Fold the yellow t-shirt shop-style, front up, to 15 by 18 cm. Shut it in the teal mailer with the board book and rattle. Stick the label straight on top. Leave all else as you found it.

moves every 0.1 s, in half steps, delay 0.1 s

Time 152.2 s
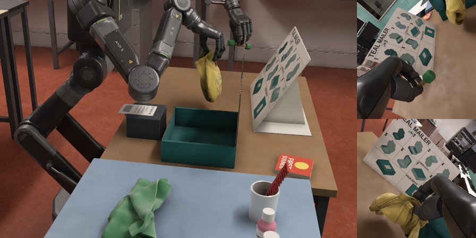C526 R534625638514599500599486502000t515538624i522554626m504554625r488548622l473550610e477632585 L565634721511599488461515591004t515463624i520443626m504445625r487450621l472447610e495598800

L423486485495496504500
L436492485497496505500
L453494486
L472496491497500503500
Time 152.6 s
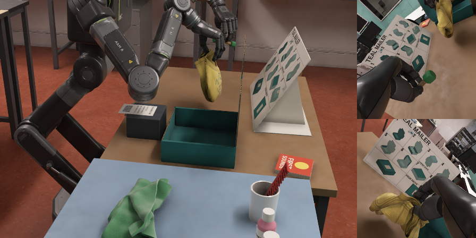C526 R534625638514599500599486502000t515538624i522554626m504554625r488548622l473550610e477632585 L549632718508599485458517589004t515463624i521443626m503445625r487450621l472447610e487595806

L489498496498500501500
L499498498
hold
hold
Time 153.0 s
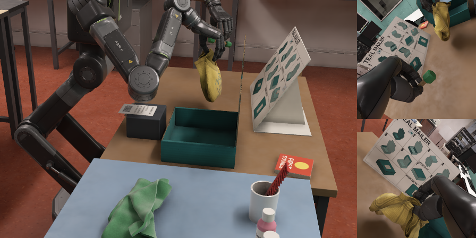C526 R534625638514599500599486502000t515538624i522554626m504554625r488548622l473550610e477632585 L546631717507598484457518589004t515463624i521443626m503445625r487450621l472447610e485594807

hold
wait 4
B498495507
B495485519
B491472534
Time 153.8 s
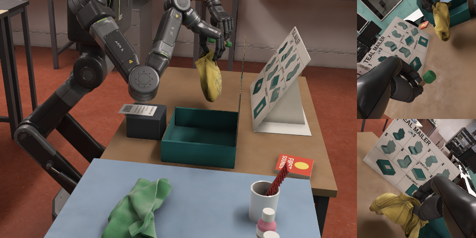C526 R534625639514599499599486502000t515538624i522554626m504554625r488548622l473550610e477632584 L546632718507598484457518588004t515463624i521443626m503445625r487450621l472447610e484594806

B488461547
B486453557
B485447565
B484442572
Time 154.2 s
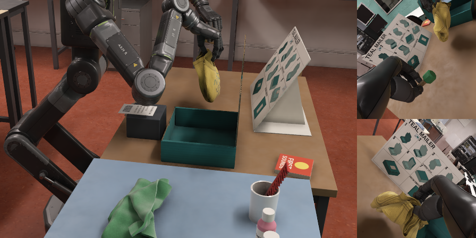C526 R531625637514599502597486518000t515538624i522554626m504554625r488548622l473550610e485632573 L530631716510598485444517581004t515463624i521443626m503445625r487450621l472447610e452594793

B484441572
Lt501483494i499514494m501504499 B484441572
B484445568
B486453558
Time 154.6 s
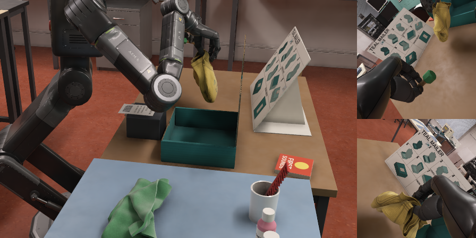C526 R529625636513599504592486536000t516538624i522554626m504554625r488548622l473550610e494632565 L513631714512598488429518568004t515463624i521443626m504445625r487450621l472447610e425594776

B488461548
Lt502488496i500510496m500503498 B491471536
B495483522
hold
